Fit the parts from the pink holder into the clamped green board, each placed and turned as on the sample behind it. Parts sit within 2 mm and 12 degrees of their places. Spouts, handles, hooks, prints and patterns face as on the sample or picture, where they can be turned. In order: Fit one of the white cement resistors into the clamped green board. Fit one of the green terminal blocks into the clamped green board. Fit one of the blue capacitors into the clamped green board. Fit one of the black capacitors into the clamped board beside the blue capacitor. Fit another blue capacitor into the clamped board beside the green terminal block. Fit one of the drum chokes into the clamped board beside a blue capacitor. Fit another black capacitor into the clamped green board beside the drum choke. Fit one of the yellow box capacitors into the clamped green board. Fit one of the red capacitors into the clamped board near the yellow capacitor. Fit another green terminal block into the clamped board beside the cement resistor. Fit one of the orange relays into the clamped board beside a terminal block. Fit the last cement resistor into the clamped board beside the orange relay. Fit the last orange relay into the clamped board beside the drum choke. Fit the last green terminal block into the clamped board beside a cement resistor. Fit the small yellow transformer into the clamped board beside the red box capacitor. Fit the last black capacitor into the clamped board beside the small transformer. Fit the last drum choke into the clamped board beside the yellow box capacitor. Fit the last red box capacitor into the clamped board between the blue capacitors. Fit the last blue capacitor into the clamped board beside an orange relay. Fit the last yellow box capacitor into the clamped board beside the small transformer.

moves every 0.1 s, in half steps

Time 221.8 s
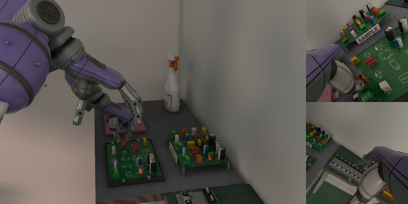C521 R476565394500600500599500517096t515488623i521606624m504606625r487607622e431556329 L472626486503600501402504481000t516464623i516442625m507455563r490457556e415565548

L500512500
L500512500
hold
hold
Lt501489497i502511496
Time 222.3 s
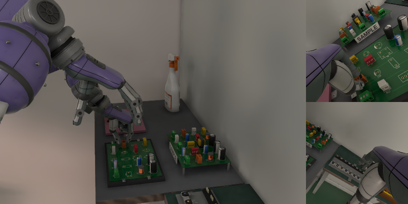C521 R476565394500600500599500517096t515488623i521606624m504606625r487607622e431556329 L472628486504600501402504481000t516464623i516442625m507455563r490457556e415566548

L500500500t501496499i501504499
Lt500501500i500499500
L500500500
Lt500501500i499498500
Lt500502500i499498500
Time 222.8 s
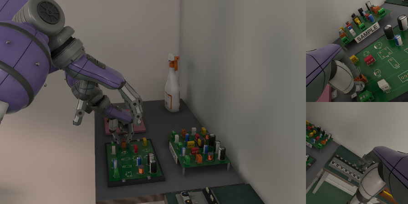C521 R476565394500600500599500517096t515488623i521606624m504606625r487607622e431556329 L472628486503600501402503481003t516466624i516440625m507455563r490457556e415566548

Lt500503500i499497500
Li500498500
L500498500i500498500m500501505r500502504
L500486500t500502500i500498500m500501504r500503506
L500474500t499501500i499500500m499501511r500503510
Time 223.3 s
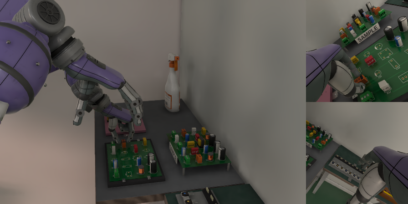C521 R476565394500600500599500517096t515488623i521606624m504606625r487607622e431556329 L472626486504600501402504481008t516469624i515437625m507456567r490459560e415565548

L499462502i500501500m500500505r500501506
L499456509i500501500m500500503r500500504e484476506
L494462530t500499501m500500502e464482521
L490474554m500500502e443496534
L484486579m500500502e422514543
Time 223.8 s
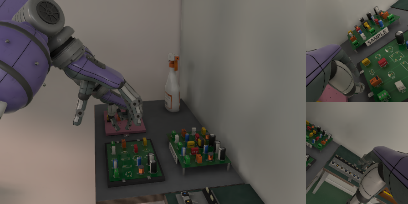C521 R476565394500600500599500517096t515488623i521606624m504606625r487607622e431555328 L471618494503600501402504481007t515469625i515437625m507457573r490460566e408561552

L480492596m500500501e405524546
L479494605e397528541
L478500606e394530534
L478502609e398534524
L480500610501500498500
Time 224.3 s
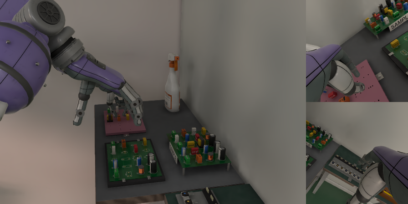C521 R476565394500600500599500517096t515488623i521606624m504606625r487607622e431555328 L465617521504600501402504481006t515469625i515437625m507457574r490460566e381569562

L478500609
L477500611
L478502606
L479504607
L481508594
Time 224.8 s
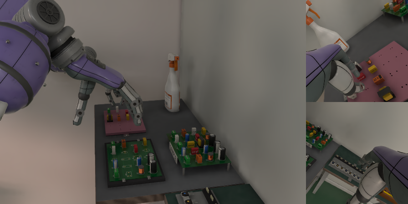C521 R476565394500600500599500517096t515488623i521606624m504606625r487607622e431555328 L459617549504600501402504481006t515469625i515437625m507457574r490460566e362576563

L484512579
L489512551
L495510528
hold
L501502503
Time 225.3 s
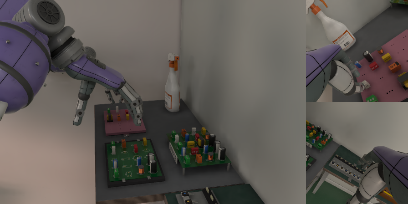C521 R476565394500600500599500517096t515488623i521606624m504606625r487607622e431555328 L457620559504600501402504481006t515469625i515437625m507457574r490460566e357578562

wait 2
L501510498500498500500
L501520498
L500526500
L500524500
L500520500
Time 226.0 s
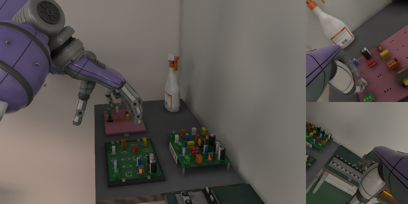C521 R476565394500600500599500517096t515488623i521606624m504606625r487607622e431555328 L457624559504600501402504480006t515469625i515437625m507457574r490460566e357578562

L500516500t500496500i500502500
L500510500t500494500i501504500
Li501505500
Lt500494499i501505500
L500500500t500497499i500502500
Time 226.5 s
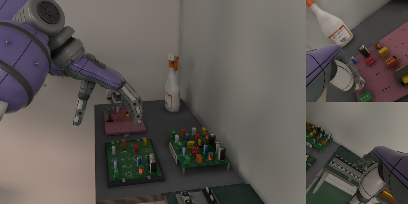C521 R476565394500600500599500517096t515488623i521606624m504606625r487607622e431555328 L458626559504600501402504480000t515464625i516441626m507457574r490460566e357578562

Lt500493498i500506498r500500499
Lt501487495i502513495m500500497r500500497
L500498500t502483493i503517493
L500488500m500500497r500500497
L500474500t502483494m500500497r500500497
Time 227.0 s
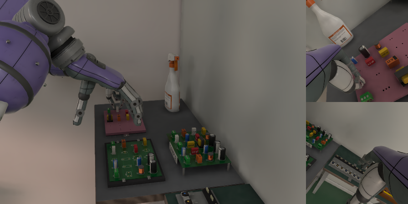C521 R476565394500600500599500517096t515488623i521606624m504606625r487607622e431555328 L458625559504600501402504480000t515462624i516442625m507457571r490460563e357578562

L500460500m500500497
L501452496500498500500m500500497r500500497
L505456486500492500500
L510464471500482500500m500500497r500499497
L520476443500466500500
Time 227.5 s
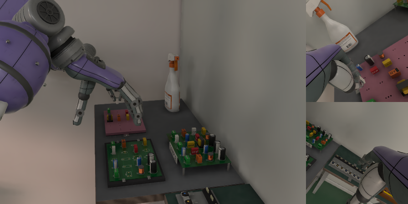C521 R476565394500600500599500517096t515488623i521606624m504606625r487607622e431555328 L458615556504600501404504474000t515462624i516442625m507457567r490459559e359576562

L527486419500450500500
L533492403500440500500m500499498r500499498e608464502
Re497498498 L533496399500436500500e636454489
L534498395500434500500e656450471
L534500395500432500500m500499498r500499500e666452449
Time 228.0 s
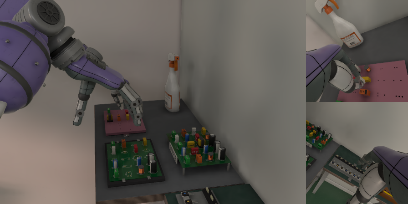C521 R476565394500600500599500517096t515488623i521606624m504606625r487607622e430555328 L466613532503600503429504430000t515462624i516442625m507456564r490458556e388567561

L535500393500432500500
L535500393500432500500e656462408
L535502393499434502500e637450390
L537500394500434500500e618440375
L534504397500436500500e596448372
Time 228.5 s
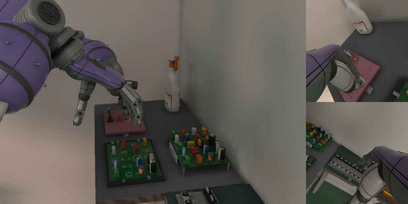C521 R476565394500600500599500517096t515488623i521606624m504606625r487607622e431555329 L475613505500600504482504402000t515462624i516442625m507455562r490457556e426555536

L531506402500440500500e576458372
L523518424500452500500e553476395
L516524448500468500500e532488425
L509532472498482499500e519498455
L504538491e511508481
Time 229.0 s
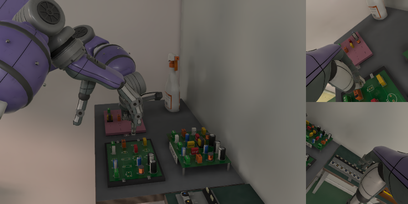C521 R476565394500600500599500517096t515488623i521606624m504606625r487607622e430555328 L481618487498600505520505402000t515462624i516442625m507455562r490457556e439549512

L501536498e507512493
L500526500
L500514500
hold
hold
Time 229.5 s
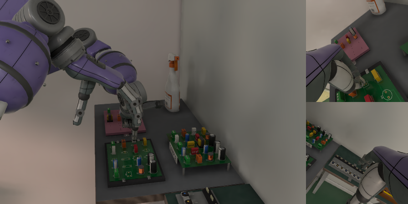C521 R476565394500600500599500517096t515488623i521606624m504606625r487607622e431555328 L481624487499600504520504402000t515462624i516442625m507455562r490457556e440551511

hold
L500504500500490500500
L501508498500480500500
L501510498500484500500
L501510498
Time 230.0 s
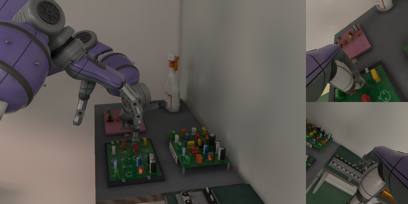C521 R476565394500600500599500517096t515488623i521606624m504606625r487607622e431555328 L481625487498600504529504404000t515462624i516442625m507455562r490457556e441553510

L500512500
L500512500t503484494
hold
hold
Lt502487496i501512496
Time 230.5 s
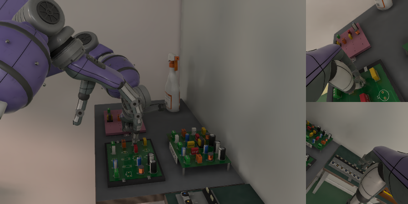C521 R476565394500600500599500517096t515488623i521606624m504606625r487607622e431555328 L481627487498600504529504404000t516462624i516442625m507455562r490457556e442554510

L500500500t500496499i500504499
Lt500501500i500499500
Lt500501500
Lt500502500i500498500
Lt500502500i500498500
Lt500506500i500495500m500500502r500501501
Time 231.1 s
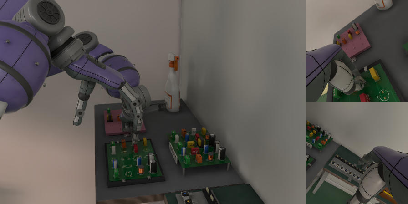C521 R476565394500600500599500517096t515488623i521606624m504606625r487607622e431555328 L481627487498600504529504404003t515465624i516439625m507455562r490457556e442554510

Lt500506500m500503504r500501505
Li499497500m500501505r500501505
L500498500m500501508r500501505
L500486500r500501505
L500474500t500503500i500498500m499500505r500501504
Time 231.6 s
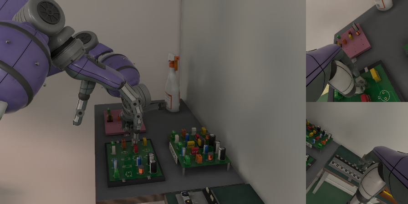C521 R476565394500600500599500517096t515488623i521606624m504606625r487607622e431555328 L481625487498600504529504404009t515471624i515435625m507457572r490459564e441554510

L498464506t500506500i500495500r500501503
L494462515t500505500m500500502
L486468539500502500500
L476478563500504500500m500500501e465478558
L467486587498504499500e452476574
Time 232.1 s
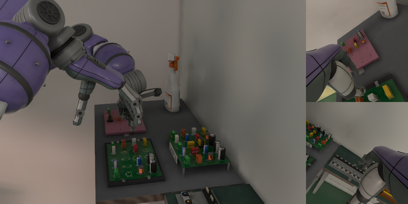C521 R476565394500600500599500517096t515488623i521606624m504606625r487607622e431555328 L478617497499600504527504404017t515476624i515431625m506457574r490460566e436548517

L462492600498504499500
L461498602497506501500
L460502604499506502500
L461502606500506500500
L461504602498504499500e425526577
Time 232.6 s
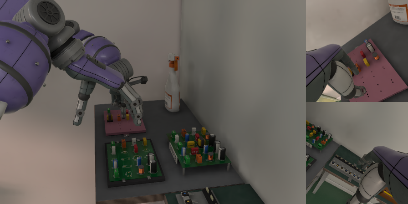C521 R476565394500600500599500517096t515488623i521606624m504606625r487607622e430555328 L468617521499600502523502403017t515476624i515430625m506457574r490460566e419548540

L465508590498504499500e428536569
L471512577500504500500e440544556
L482512551
L492510526
L496506509
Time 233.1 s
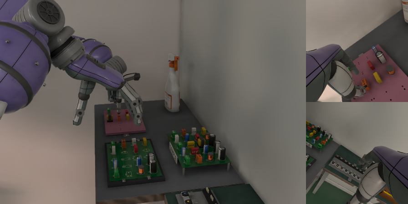C521 R476565394500600500599500517096t515488623i521606624m504606625r487607622e431555328 L462619538500600501520501402017t515476624i515430625m506457574r490460566e406556552

L499504502500500500500
L500500500
hold
hold
hold
L501512498
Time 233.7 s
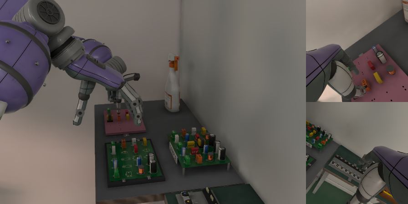C521 R476565394500600500599500517096t515488623i521606624m504606625r487607622e431555328 L462620538500600501520501402017t515476624i515430625m506457574r490460566e405556552

L501524498
L500532500500502500500
L500532500
L498524499
L500516500t500497500i499503500
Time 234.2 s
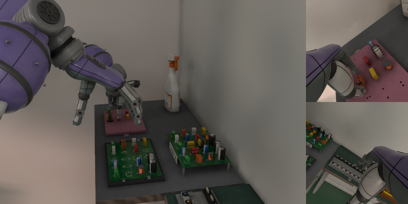C521 R476565394500600500599500517096t515488623i521606624m504606625r487607622e431555328 L462626538500600501519501402017t515476624i515430625m506457574r490460566e407559552

L500508500t500495500i499505500
L500504500t500495500i500505500
Lt500495500i501506500
Lt500500499i500502500
Lt501494498i501507498m500500499r500500499
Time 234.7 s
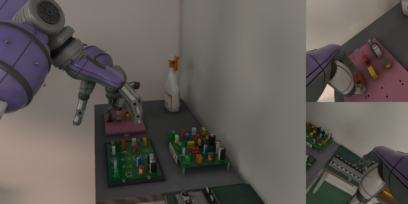C521 R476565394500600500599500517096t515488623i521606624m504606625r487607622e431555328 L462628538500600501519501402011t515472625i515435626m506457574r490460566e407559552

Lt501487496i502513496m500500497r500500497
L500498500t502482495i503517494
L500488500i502516495m500500497r500500497
L500474500m500500497r500500497
L500460500m500500497
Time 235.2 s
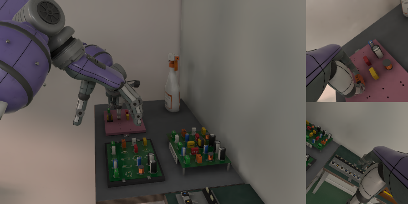C521 R476565394500600500599500517096t515488623i521606624m504606625r487607622e431555328 L462625538500600501519501402009t515471624i515436625m506456570r490460562e406559552

L501452498500502500500m500500497r500500497
L502454489500510500500e492476497
L503464478500520500500m500500497r500499497
L507476461500536500500
L511486445499552502500m500500497
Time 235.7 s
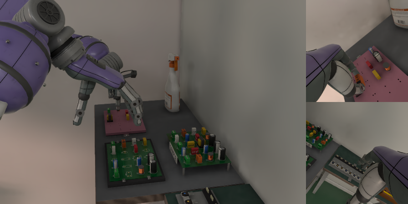C521 R476565394500600500599500517096t515488623i521606624m504606625r487607622e431555328 L463615534500600501504501400009t515470624i515436625m506456566r490459558e405554552

L514494434499562502500r500499499e502502501
L513496431500566500500e504510501
L513500429500568500500m500499499r500499499
L514500427498570499500e503516502
L514500430498568499500
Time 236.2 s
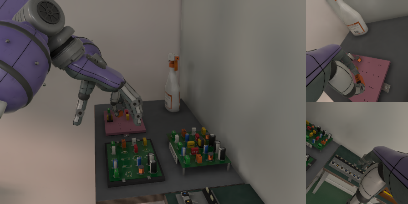C521 R476565394500600500599500517096t515488623i521606624m504606625r487607622e430555328 L466614515500600501447501415009t515470624i515436625m506456563r490458556e406556552

L513500431498568499500e503522502
L513500431500566500500e505520503
L514500430500568500500
L514500430498568499500
L512500430497566501500
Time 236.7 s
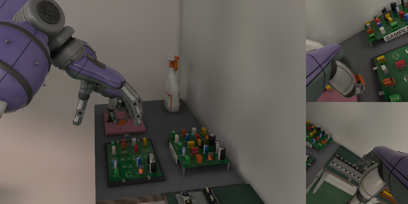C521 R476565394500600500599500517096t515488623i521606624m504606625r487607622e430555328 L470614497501600501408501462009t515470624i515436625m506455563r490458556e408560552

L513500431497566501500
L516500428497568501500e512500494
L514502430500568500500e517498490
L514500430500568500500e522498486
L514500430497568501500e527502482
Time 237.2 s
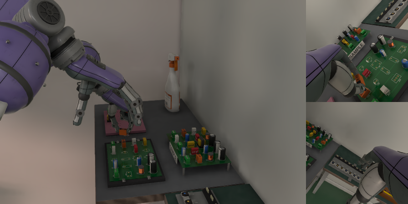C521 R476565394500600500599500517096t515488623i521606624m504606625r487607622e431555328 L473614478500600501402500522009t515470624i515436625m506455563r490458556e412560549

L516500428497570501500e532502478
Re503504502 L514500430498568499500e540500474
L514502427498568499500
L516500428500568500500
L514500430500568500500
